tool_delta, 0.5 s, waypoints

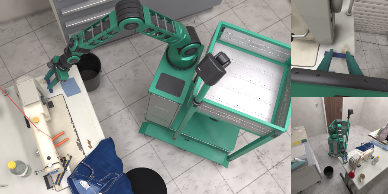R -410 1593 667, -56 80 -21, -35 0 94, 46. Camera 2373, 7 93 35, 100 -7 0

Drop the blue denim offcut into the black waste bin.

R497500502501500499490
